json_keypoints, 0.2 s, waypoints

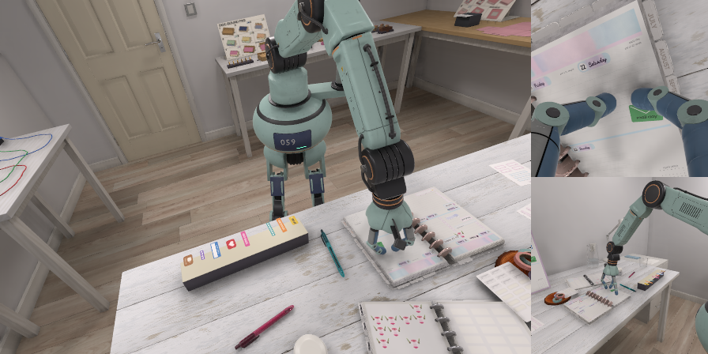R 534 225 788, 4 16 -99, -54 -83 -15, 80, tips 0 -12 146, 18 10 147, -96 55 128. Base. Camera 942 23 1353, -78 -14 -62, -6 99 -14
{"arm": {"points": [528.9, 206.7, 906.8, 560.5, 266.8, 796.0, 506.9, 183.9, 780.8], "thumb": [0.0, -12.1, 146.2], "index": [17.8, 10.2, 147.0], "middle": [-96.5, 55.5, 127.8]}, "base": [0.0, 0.0, 0.000]}

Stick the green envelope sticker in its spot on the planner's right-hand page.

{"arm": {"points": [527.9, 205.2, 907.1, 556.1, 265.1, 795.3, 511.9, 176.7, 781.3], "thumb": [0.0, -11.9, 146.9], "index": [17.3, 9.8, 146.9], "middle": [-97.7, 56.9, 126.2]}, "base": [0.0, 0.2, 0.000]}
